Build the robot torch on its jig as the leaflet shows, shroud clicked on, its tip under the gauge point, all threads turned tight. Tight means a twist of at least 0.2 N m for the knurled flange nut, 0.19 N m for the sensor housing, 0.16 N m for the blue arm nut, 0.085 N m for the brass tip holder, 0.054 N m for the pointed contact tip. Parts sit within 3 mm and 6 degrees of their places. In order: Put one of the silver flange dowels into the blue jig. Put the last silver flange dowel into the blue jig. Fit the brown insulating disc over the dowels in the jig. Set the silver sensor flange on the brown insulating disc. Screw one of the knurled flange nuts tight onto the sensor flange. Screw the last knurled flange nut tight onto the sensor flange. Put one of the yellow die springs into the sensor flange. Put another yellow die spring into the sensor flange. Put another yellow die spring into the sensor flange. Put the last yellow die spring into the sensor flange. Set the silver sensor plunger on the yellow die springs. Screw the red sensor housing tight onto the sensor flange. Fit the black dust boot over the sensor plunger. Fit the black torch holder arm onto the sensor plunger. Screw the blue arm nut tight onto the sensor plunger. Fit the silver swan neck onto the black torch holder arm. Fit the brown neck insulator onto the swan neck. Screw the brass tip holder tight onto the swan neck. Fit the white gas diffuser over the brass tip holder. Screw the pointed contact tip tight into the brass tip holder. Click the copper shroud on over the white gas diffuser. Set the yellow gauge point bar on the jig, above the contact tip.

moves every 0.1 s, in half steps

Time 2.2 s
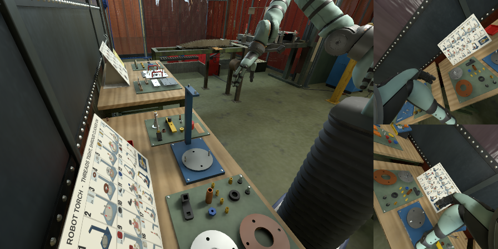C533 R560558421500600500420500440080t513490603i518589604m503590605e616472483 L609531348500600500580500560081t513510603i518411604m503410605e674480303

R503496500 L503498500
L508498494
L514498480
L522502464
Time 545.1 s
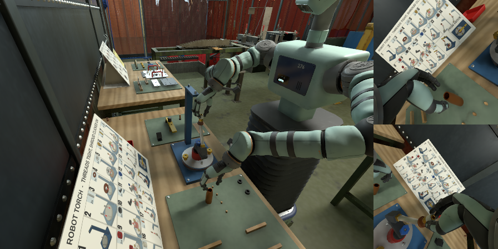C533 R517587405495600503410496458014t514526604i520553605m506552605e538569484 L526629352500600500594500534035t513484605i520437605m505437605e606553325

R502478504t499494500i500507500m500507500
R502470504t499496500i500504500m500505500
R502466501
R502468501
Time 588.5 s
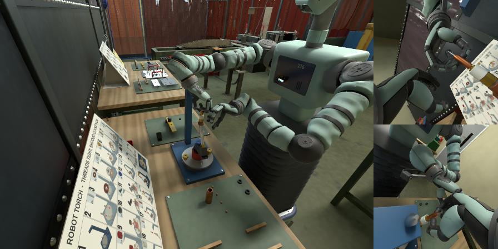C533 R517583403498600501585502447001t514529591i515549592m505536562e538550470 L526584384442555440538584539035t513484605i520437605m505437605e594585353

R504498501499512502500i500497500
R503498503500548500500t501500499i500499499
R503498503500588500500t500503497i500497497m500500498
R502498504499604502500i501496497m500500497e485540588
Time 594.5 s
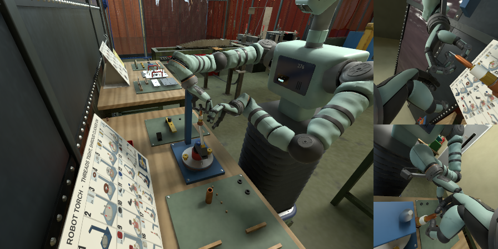C533 R516583402497600502586504450008t514525590i515554592m506537562e539549467 L526584384442555440538584539035t513484605i520437605m505437605e594585353

hold
Rt501504500i501495500
R504498501500502500500
R503498503500504500500t500503500i500495500
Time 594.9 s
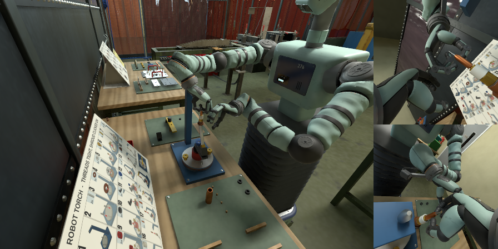C533 R516583402497600502586504449003t515528590i515550592m506537562e539549467 L526584384442555440538584539035t513484605i520437605m505437605e594585353

R502496504499506502500t500502500i500495500
R503496503499506502500i501495500
R503498503500512500500t500502500i501495500
R503498503500548500500t500503500i501495499
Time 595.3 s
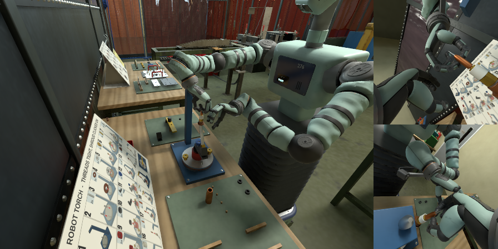C533 R516583402497600503580504440000t515530591i516545592m506537562e538550470 L526584384442555440538584539035t513484605i520437605m505437605e594585353

R503498503497586503500t500499500i500498500
R502496504495604503500t500502498i500498498m500500499
R502496504493608502500t501504497i501496497m500500497
R503498503494606501500t501509496i501493496
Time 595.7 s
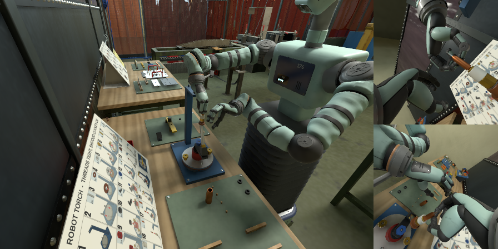C533 R516583402496600503523504403000t514531589i516542590m506537561e533556489 L526584384442555440538584539035t513484605i520437605m505437605e594585353

R506496499496606502500m500500497
R506496499495606503500m500500497e495478519
R504496498495606503500t502507497i500495497
R504498498496608502500m500500497
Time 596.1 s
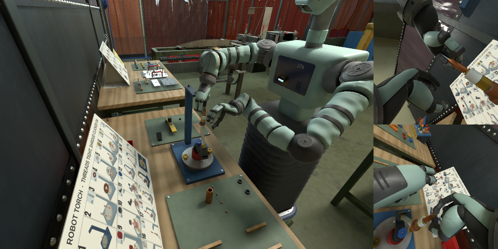C533 R516583402498600503437501422000t513533589i517541590m506537557e532551494 L526584384442555440538584539035t513484605i520437605m505437605e594585353

R504498498496608505500i500495497
R505498497496608505500t503507497m500500498
R505496497497608503500m500500498
R505496497499608504500m500500498
